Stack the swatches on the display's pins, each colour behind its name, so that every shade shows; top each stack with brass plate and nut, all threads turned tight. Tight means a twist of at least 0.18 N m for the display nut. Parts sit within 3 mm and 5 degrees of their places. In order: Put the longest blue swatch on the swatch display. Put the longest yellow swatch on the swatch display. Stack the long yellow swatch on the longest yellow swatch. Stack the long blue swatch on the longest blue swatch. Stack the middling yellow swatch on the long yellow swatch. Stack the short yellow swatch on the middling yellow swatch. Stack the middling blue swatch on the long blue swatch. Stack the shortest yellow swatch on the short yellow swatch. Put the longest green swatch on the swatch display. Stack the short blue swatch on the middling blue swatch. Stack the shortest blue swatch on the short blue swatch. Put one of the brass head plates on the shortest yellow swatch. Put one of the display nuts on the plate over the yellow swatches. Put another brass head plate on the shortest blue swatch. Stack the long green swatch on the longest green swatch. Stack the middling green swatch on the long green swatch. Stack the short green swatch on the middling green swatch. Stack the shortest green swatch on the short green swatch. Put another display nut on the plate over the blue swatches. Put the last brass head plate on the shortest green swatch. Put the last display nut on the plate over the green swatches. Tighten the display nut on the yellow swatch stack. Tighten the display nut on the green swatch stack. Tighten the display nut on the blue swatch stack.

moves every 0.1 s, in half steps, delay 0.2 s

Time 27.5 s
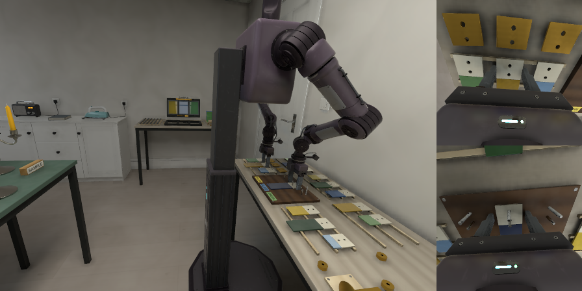C515 R599611479500600500518500402069e612516410 L578612548500600500517500402055e550488595

R503444495e516482493 L501442494
R524436480e521474478 L508434472
R547444461e523468462 L519440446
R570466447e521466447 L530464420
R585488437e514468443 L539490402
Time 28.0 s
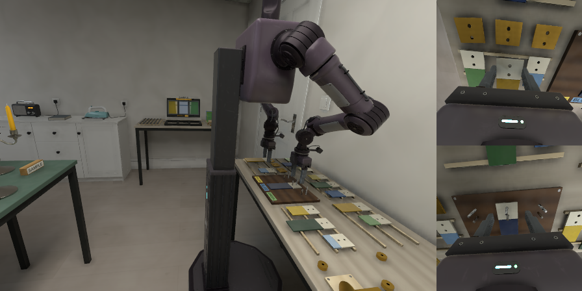C515 R603600477500600500518500402069e615513407 L579601544500600500517500402055e548484596

R591498436e510468445 L541500394
R589500435e507468450 L540502396
R588500437e505470456 L537502396
R586498435 L535500400
R586498435501502498500 L529500414
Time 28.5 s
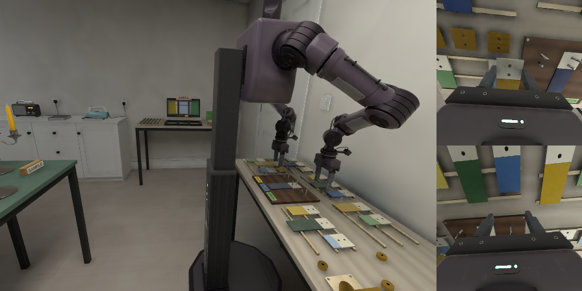C515 R627598460500600500518500402069e618504392 L590598517499600500517500401055e568497586

R588500437 L522502434
R587504438 L511504462e527512467
R579512443 L503506488498500499500
R556530462 L499504502
R528544482
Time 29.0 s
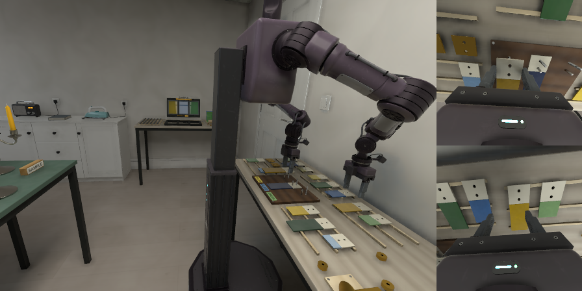C515 R651599443500600501517500401069e619498384 L596599500500600500517500402055e582506570

R506530494
R498508499
hold
hold
R497514501 L497502501
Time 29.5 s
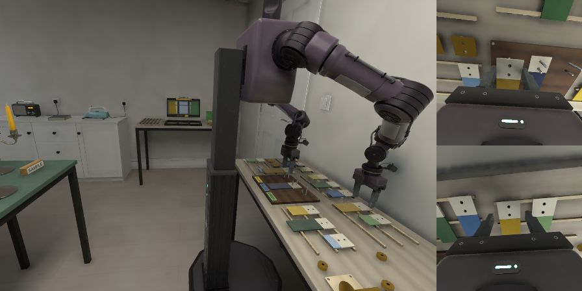C515 R657605438500600500517500401069e619499386 L596600500500600500517500402055e582506570

R496528502 L497506501
R496528502 L497510501
R497520501 L498514499
R498512499 L497530501
R498506499500500500475 L497546501
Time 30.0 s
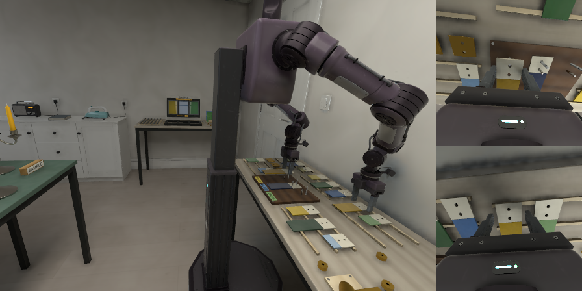C515 R657611439500600500517500401069e618501388 L596602500500600500517500402055e581507570

L497544501
L498532499
L498516499
hold
hold
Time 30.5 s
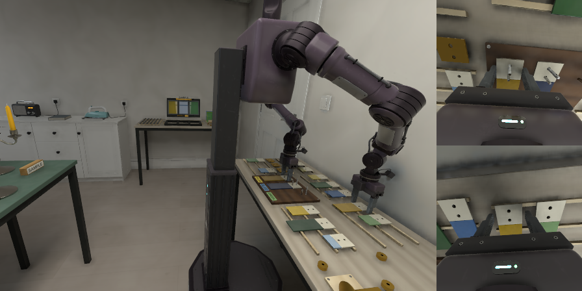C515 R657612439500600500517500401062e618502389 L596611500500600500517500402055e580510568

hold
hold
hold
L497500501500500500514
hold
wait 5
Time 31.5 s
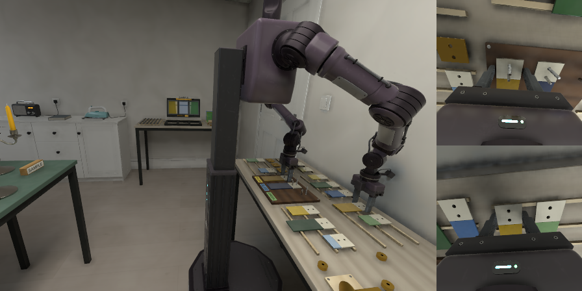C515 R657612439500600500517500401055e618502389 L596611500500600500517500401068e580510568

hold
R497482501e509488501 L499486502
R497456501 L499458502e511484509
R488436509 L509438512e510472518
R470432526 L523438535e502464532
R450448547 L538454561e494458541
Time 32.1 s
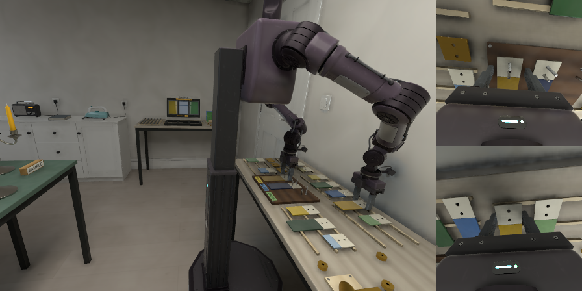C515 R657608439500600500517500401055e619499387 L596607500500600500517500401069e581509569

R433476567 L553478582
R424496578 L559496592
R419502579 L560500593
R418502577 L561500591
R420500578 L562498590
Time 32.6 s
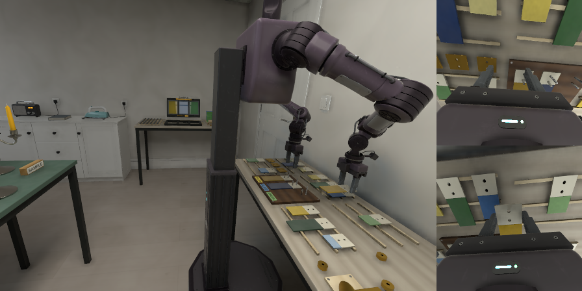C515 R643598453500600500517500401055e620499388 L608598517500600500517500401069e578498579

R421500576e502524567 L560498590
R418502577e499522570 L561498591e505478508
R420500578 L561502589e513482501
R421500576 L558506585
R422500574 L547520569
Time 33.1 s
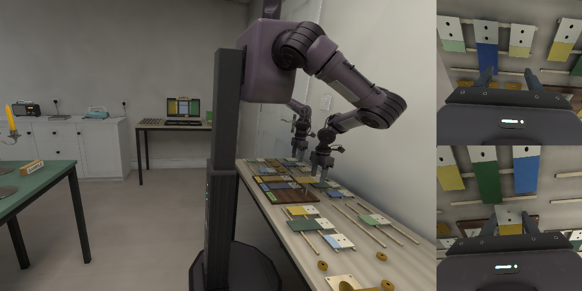C515 R621598474500600500517500401055e620507404 L625598543500600500517500401069e575492585

R422500574 L527540540
R426500567 L508540517
R439500554 L501518503
R460502534 L499502497
R483504513
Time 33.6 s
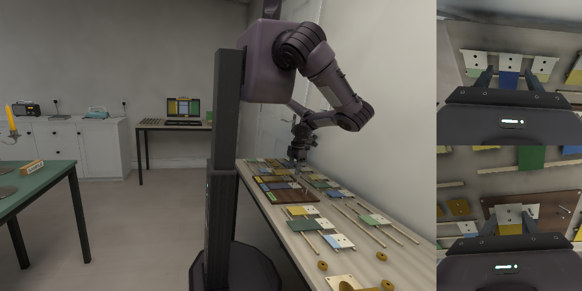C515 R601599496500600500517500401055e614514425 L636605559500600499517500401069e579493582

R497506501
hold
hold
hold
hold
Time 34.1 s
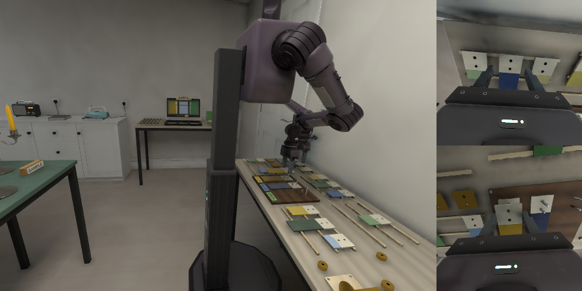C515 R596600500500600500517500401055e611515430 L636606559500600500517500401069e579493581

hold
hold
hold
R500498496
hold
hold
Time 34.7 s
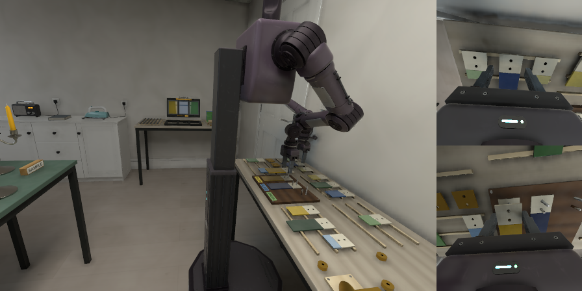C515 R596600501500600500517500401055e611515430 L636606559500600500517500401069e579493581

hold
R497502498 L500512496
R497504498 L501524494
R498508499 L499524495
R499514497 L499518497
R498528496e497500505 L498512499
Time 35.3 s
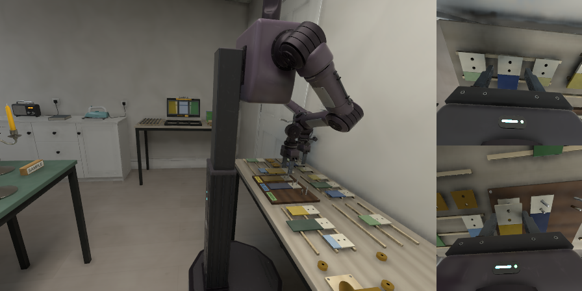C515 R596600500500600500517500401055e611515429 L636609558500600500517500401069e580495580

R499540497 L497506498
R500536500
R498526499
R498512496
R498504496
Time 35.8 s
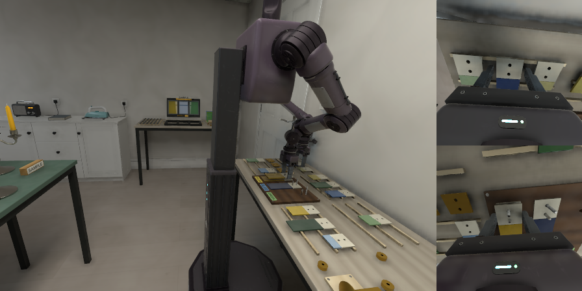C515 R596609500500600500517500401055e610516430 L636612558500600500517500401069e581497578

hold
R499500497500500500514 L498498499500500500475
hold
hold
hold
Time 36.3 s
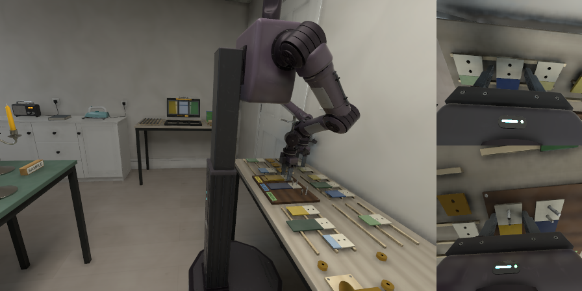C515 R596610500500600500517500402055e609517430 L636612558500600500517500401069e581497578

hold
hold
R497494498 L498492499500500500490
R497468498 L498468499
R501444491 L497442493
R506440464 L487434476
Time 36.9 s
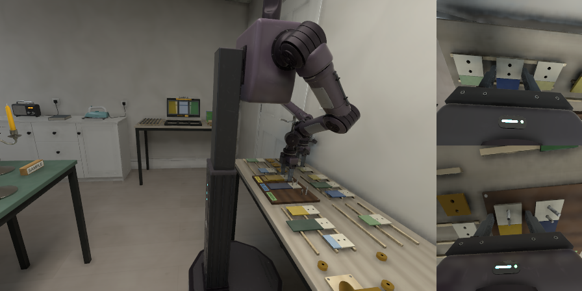C515 R596610500500600500517500401069e609517430 L636612558500600500517500401055e581496578

R509450431e528484439 L475440449e492476516
R516470404e528484416 L464462422e500490504
R520490390 L457486406e508510491
R519500388 L452500398e510520483
R516502390 L452500398e514524478
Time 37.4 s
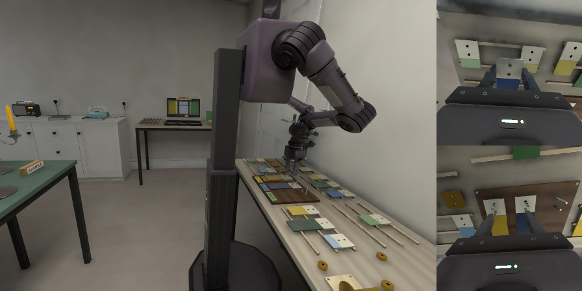C515 R598597487501600500517500402069e615513416 L632598548500600500517500401055e578491583

R509502389 L451502400e518526474
R505500388 L451502400e523528467
R498498389 L451500400e525530459
R489500388 L452500398e526532453
R483506389 L452500398e529534445
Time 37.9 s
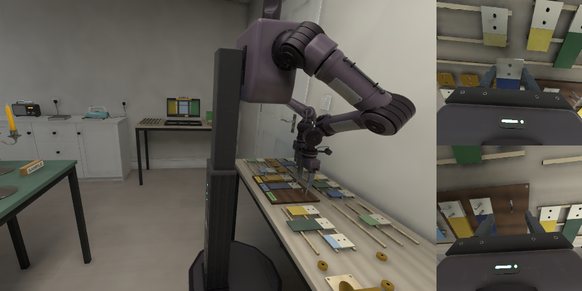C515 R602597457500600500517500401069e614507386 L619598521500600500517500401055e582497577

R482514400 L451500400e528536439
R486532431 L453500401e526536434
R491546464 L452502405e525534428
R497532489 L461500422
L471500440
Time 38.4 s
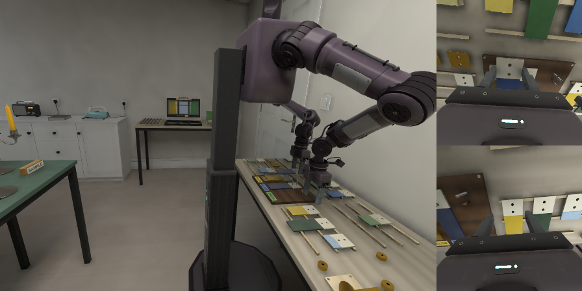C515 R598601430500600500517500401069e602496362 L606598492500600500517500401055e589507562

L482504468
L492506490
R497498501 L496504502
hold
hold
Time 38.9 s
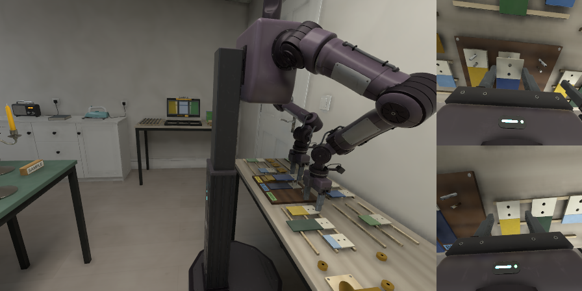C515 R598605428500600500517500401069e601497361 L599599479500600500517500401055e591512550

hold
hold
hold
R497500505 L498500503
hold
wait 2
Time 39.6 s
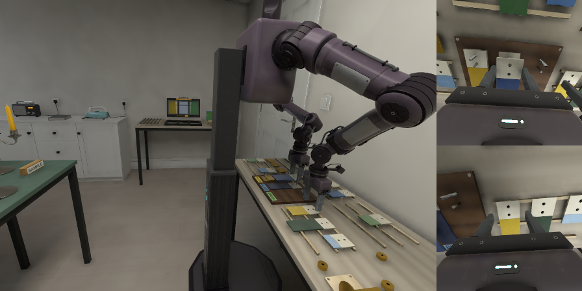C515 R598605428500600500517500401069e601497361 L599600479500600500517500401055e591512551

R497514501 L499502502
R497528501 L499504502
R497528501 L496508502
R499520502 L496514502
R497512501 L499528502
